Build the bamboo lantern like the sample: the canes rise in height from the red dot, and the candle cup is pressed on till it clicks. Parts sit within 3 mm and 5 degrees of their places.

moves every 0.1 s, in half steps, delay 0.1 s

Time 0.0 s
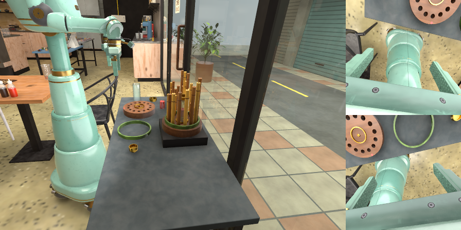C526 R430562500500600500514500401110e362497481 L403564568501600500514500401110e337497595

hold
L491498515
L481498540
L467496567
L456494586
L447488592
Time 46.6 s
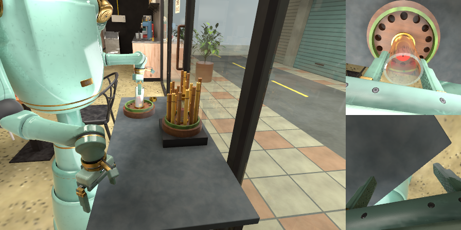C526 R446631362500600500462500408110e377565380 L450607550497600500514500401059e382548535

L494504500501500492500
L494504500
L498504500
L500504500
hold
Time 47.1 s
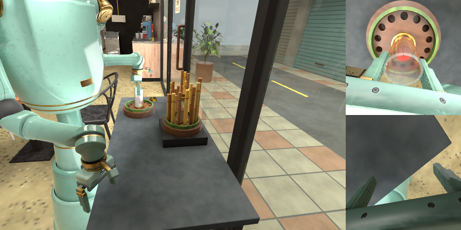C526 R446631362500600500462500408110e377565380 L449608550501600501514500401059e379548531

hold
L500498500
hold
hold
hold
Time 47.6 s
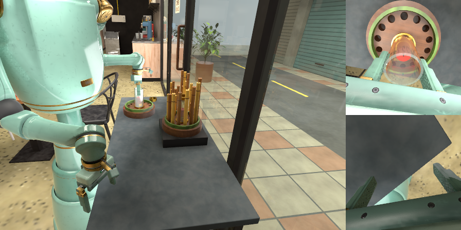C526 R446631362499600500462500408110e377565380 L449608550501600501514500401059e379548532

L500500500500500500515
L500500500500500500510
hold
hold
L500490500
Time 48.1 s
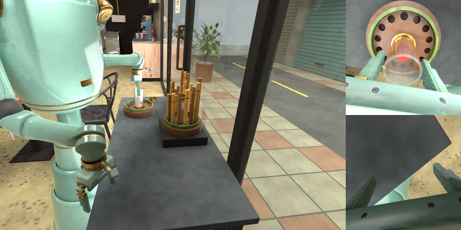C526 R446631362500600500462500408110e377565380 L449608550501600501514500401069e379548532

L500468500500500498500
L498452500
L498454500
L503464508
L508476529e512492523
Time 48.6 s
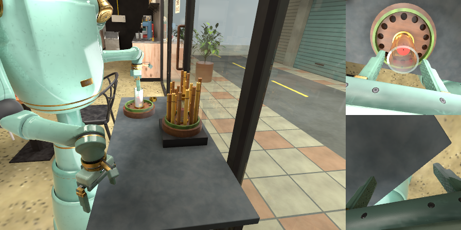C526 R446631362500600500462500408110e377565380 L449599551502600501514500401069e377545535

L518484553500498498511e520496527
L528490578501496492500e526500524
L535500596503492486500e531506518
L536516602503490482500e535514509
L534534598505490482500e538520501
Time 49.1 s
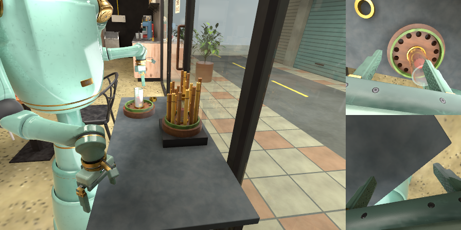C526 R446631362500600500462500408110e377565380 L456597569509600501519500402080e383544541

L531552590507492481500e542524495
L529562584507492481500e546524494
L529564584507490481500
L529566584507490481500
L526572576509490481500
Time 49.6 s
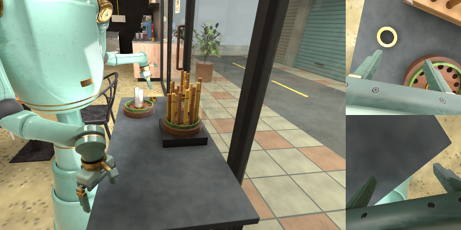C526 R446631362500600500462500408110e377565380 L464611593525597506527499404080e395549542

L519576561509492485500
L511572539507494491500
L506560520504496496500
L503542508
L500524502
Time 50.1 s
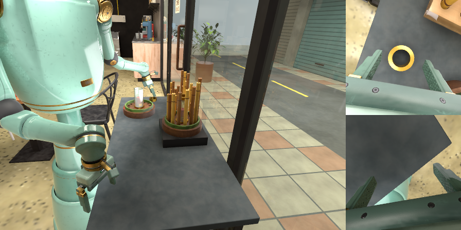C526 R446631362500600500462500408110e377565380 L468629604533594510532499405080e409550545

L498510500502500500500
hold
hold
hold
L500508500
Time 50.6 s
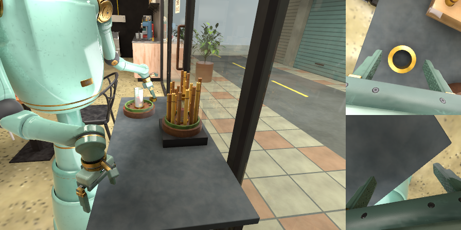C526 R446631362500600500462500408110e377565380 L468631605533594511532500405080e411551545

L500518500
L502524502
L500526500
L500520500
L500512500
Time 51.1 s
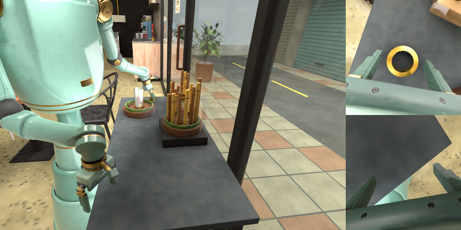C526 R446631362500600500462500408110e377565380 L469637605533594511532500405080e415550545

L500506500
hold
hold
L498500500500500500460
L498500500500500500460
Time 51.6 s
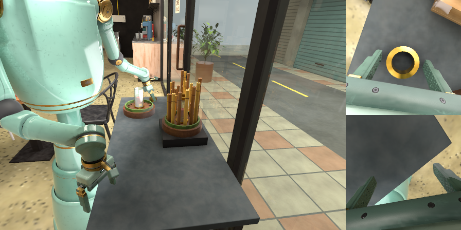C526 R446631362500600500462500408110e377565380 L469638605533594511532500405080e417550545

L500498500500500500460
L500498500500500500490
L500496500500500500490
L500484500500500500490
L500470498
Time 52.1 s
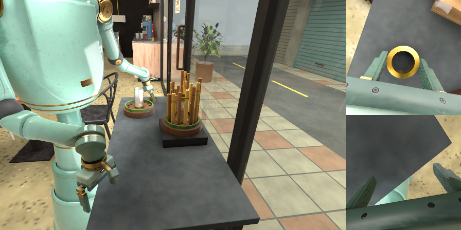C526 R446631362499600500462500408110e377565380 L469638605533594511532500405059e417550545

L495460488
L490452475500502500500
L482438455500510500500e427510469
L479422439500518498500
L477416432498524498500
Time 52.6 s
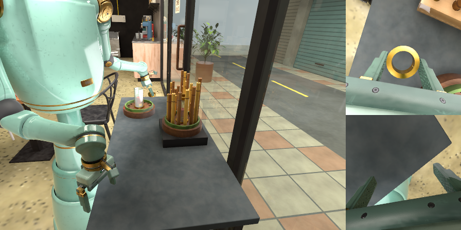C526 R446631362499600500462500408110e377565380 L466624598533594511527501404059e404552541

L477416430498528500500
L477416430498528500500
L476416428498528500500
L476418426498530500500e439470493
L474424422498530500500e443468490
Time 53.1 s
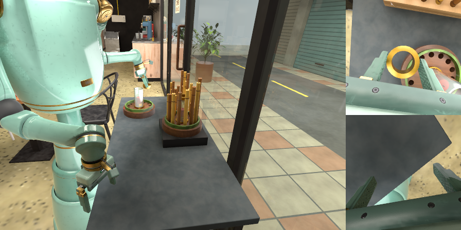C526 R446631362499600500462500408110e377565380 L459601579535594503504502400059e383547536

L471438414498528500500e442470482
L469456406498526500500e446474472
L471476408498520500500e455484463
L474492420498514500500e465492459
L482504443e479500463
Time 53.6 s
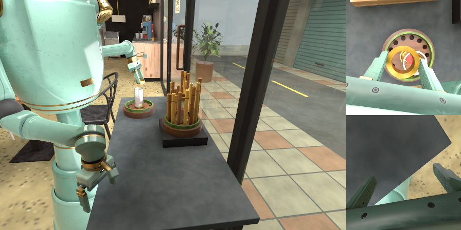C526 R446631362500600500462500408110e377565380 L452589556534594496482502402059e368541529

L489510467e490504473
L497516486498502500500e499508482
L500520494
L500514498
hold
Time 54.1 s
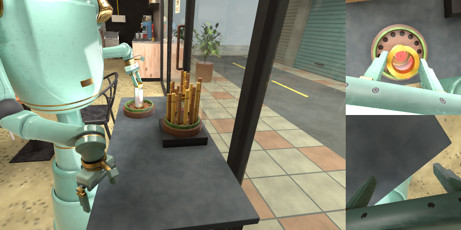C526 R446631362500600500462500408110e377565380 L450593550534594493480501402059e365542523

hold
hold
L498504502500500506500
L496508504503500514500
L498506504503500516500
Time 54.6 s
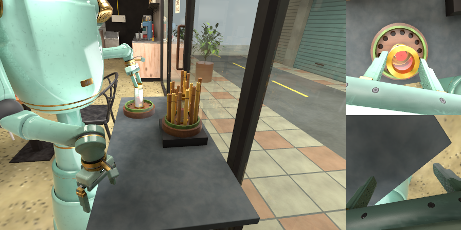C526 R446631362500600500462500408110e377565380 L449594550531595494480501402059e366542523

L500504502503500512500
L500504500
L500504498500500502500
L502502498
L506502500
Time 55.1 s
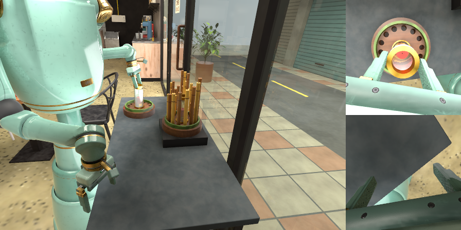C526 R446631362500600500462500408110e377565380 L449595550524597496480501402059e368542527

L504502500500500498500
L500504500500500496500
L498504500497500490500
L496504500497500486500
L496504500499500488500
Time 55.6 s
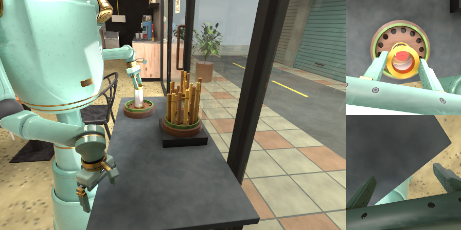C526 R446631362500600500462500408110e377565380 L450596550529596494479500402059e368543525

L498504500499498490500
L498504500
L498504500
hold
hold
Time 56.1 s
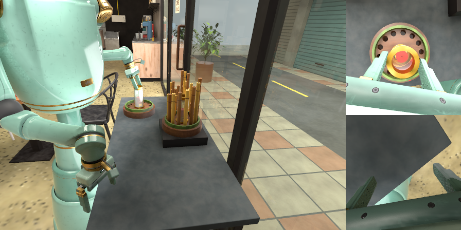C526 R446631362500600500462500408110e377565380 L449598550535594494480501402059e366543521

hold
L500500500500502500514
L500500500500502500511
hold
hold
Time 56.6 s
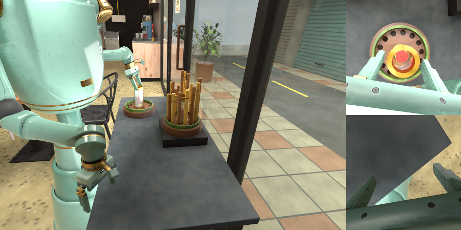C526 R446631362500600500462500408110e377565380 L449598550534594494480501402070e366543521

L500484500
L500458502500498500500e493488513
L510432503500500496500e492480529
L528412504497508488500e496472548
L547404506495512482500e507470564
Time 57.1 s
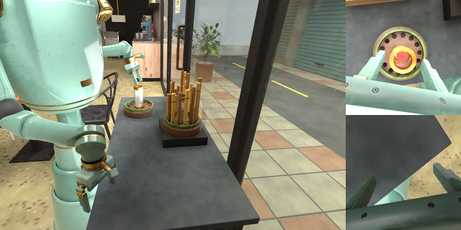C526 R446631362500600500462500408110e377565380 L451587551537593493479501402070e365540524

L561406509494514480500e521474571
L569410511494516480500e532476574
L571410509492516481500e545492563
L563416509493514483500e550504548
L553430508495510486500e543498543
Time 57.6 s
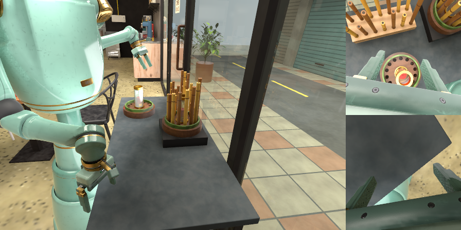C526 R446631362499600500462500408110e377565380 L467563553550585483466501406070e371534542

L541448507497506490500
L524466504
L512482503
hold
L502498500
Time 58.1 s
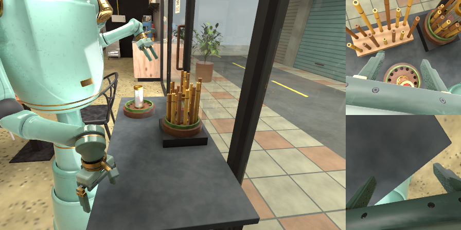C526 R446631362500600500462500408110e377565380 L475552554554582479463501407070e379532551

hold
hold
L524504500500500500461
L550510500500502502500
L574518502505510512500e582492552
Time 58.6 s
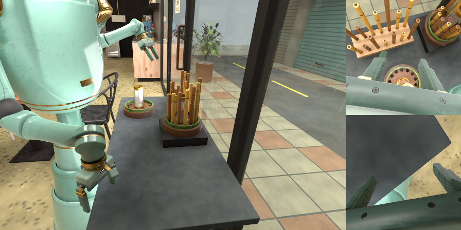C526 R446631362500600500462500408110e377565380 L478553554554582479463501407046e381532552

L588524501510518519500
L594524501512520523500
L592524501514522525500
L592524501516522523500
L594526501516522523500
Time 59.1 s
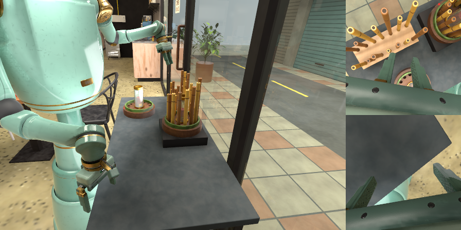C526 R446631362500600500462500408110e377565380 L502560555533592479447500415031e409524567

L594526501516520521500
L588524501515520519500
L572518502513514513500
L556512502508508505500
L537508507504502502500e563404487
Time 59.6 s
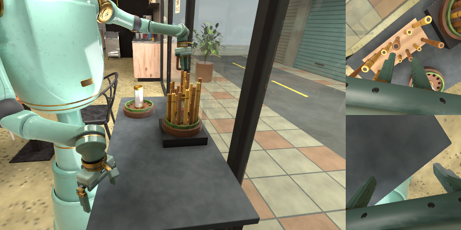C526 R446631362499600500462500408110e377565380 L525566555514598488434500425031e444503570

L525506508e549408482
Re500504502 L516506501500500498500e535446483
L510504495e514482495
hold
hold
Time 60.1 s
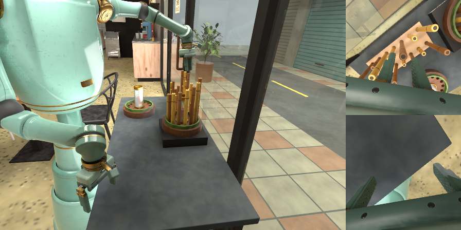C526 R446631362500600500462500408110e377566381 L530568555514598489433501425031e455486567

L498514500
L498530500
L500538500
L500540500
L500532500
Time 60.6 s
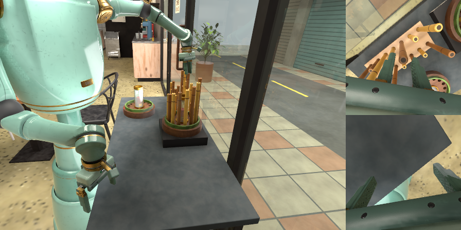C526 R446631362499600500462500408110e377566381 L530574555513598489433500425031e459484564

L500520500
L500506500
hold
hold
L498500500500500500469
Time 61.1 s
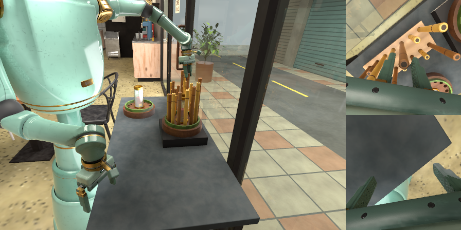C526 R446631362500600500462500408110e377566381 L530578555514598489433501425031e462484562

hold
hold
hold
L500496500
L500474500
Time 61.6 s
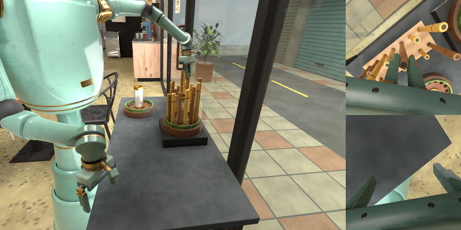C526 R446631362500600500462500408110e377566381 L529578555514598489433501425016e462484562

L500452500
L500444500
L496446500
L488450501e454564528
L480452502500502500500e449592520
